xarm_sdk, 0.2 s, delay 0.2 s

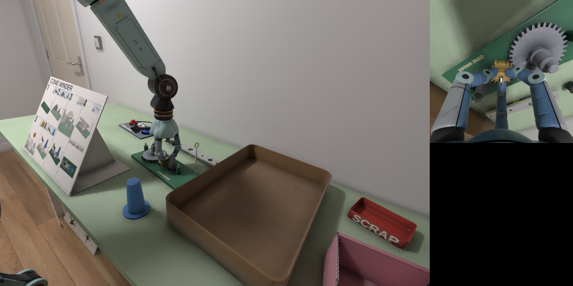R 461 -221 46, 0 0 -100, 96 27 0, 15, tips 0 -16 145, 14 8 145, -13 8 145. Base. Camera -2 -637 403, 81 39 -43, 47 -88 8
arm.set_servo_cartesian([460.6, -220.9, 45.8, -179.8, 0.0, 105.7])
arm.set_gripper_position(92)
arm.move_thumb(0.0, -15.9, 145.4)
arm.move_index(13.6, 7.8, 144.6)
arm.move_middle(-13.0, 8.3, 144.9)
base.move(0.0, 0.0, 0.0)

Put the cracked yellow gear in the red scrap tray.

arm.set_servo_cartesian([461.6, -220.7, 85.2, -179.8, 0.0, 105.7])
arm.set_gripper_position(4)
arm.move_thumb(0.0, -3.1, 139.3)
arm.move_index(-0.9, -1.0, 136.0)
arm.move_middle(1.0, -1.7, 135.9)
